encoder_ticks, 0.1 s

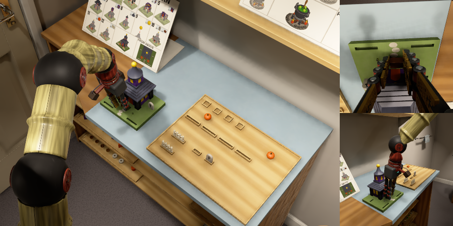R joints -12 30 32 74 -11 34 45, 718 114 53, 18 -7 -98, 41 91 1, 27. Torso joints 248. Base. Camera -185 -347 1305, 58 18 -80, 29 -96 0
1913,2390,2415,2891,1921,2437,2556,27,248,0,0,2048

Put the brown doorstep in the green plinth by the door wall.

1915,2390,2414,2891,1922,2437,2554,22,248,0,0,2048
